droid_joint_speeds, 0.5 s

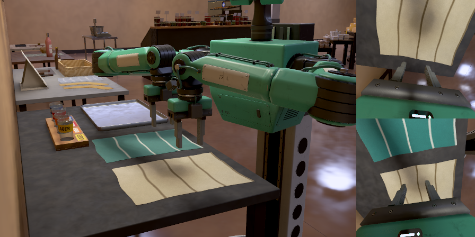R joints 92 35 -80 127 -83 97 20, 419 -95 1005, 0 1 -100, -95 31 0, 52. L joints 94 36 -84 117 96 -96 -25, 481 104 1002, 1 0 -100, -95 30 -1, 52. Torso joints 589. Base. Camera 1111 812 1330, -62 -74 -27, -77 64 -1

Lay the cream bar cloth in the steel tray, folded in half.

[-0.23, 0.00, -0.18, 0.06, -0.33, -0.13, 0.01, 0.53, -0.20, 0.02, -0.15, 0.07, -0.27, 0.16, 0.03, 0.53, 0.005, 0.000, 0.000, 0.000]
